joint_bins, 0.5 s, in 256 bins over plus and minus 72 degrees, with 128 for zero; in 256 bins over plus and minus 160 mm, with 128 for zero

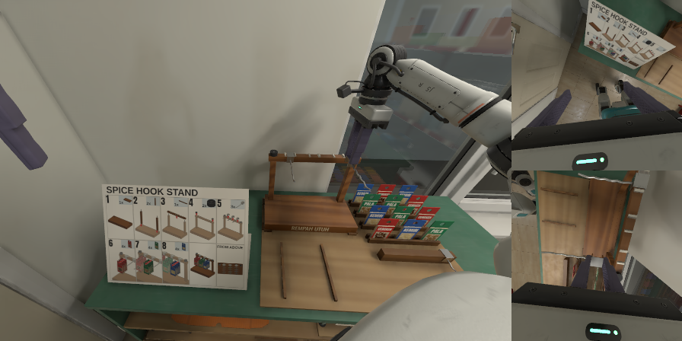R joints 101 78 -81 80 -91 110 -55, 415 -547 1081, -1 1 -100, 84 -54 -1, 28. L joints 149 25 -118 81 140 -101 47, 414 150 1279, 0 0 -100, 0 -100 0, 128. Torso joints 396. Base. Head -30 36. Camera 146 -44 1381, 70 -41 -59, -50 -87 0

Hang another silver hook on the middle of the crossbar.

132 94 119 91 127 123 125 35 128 128 128 128 128 128 128 255 128 128 128 128 128 128
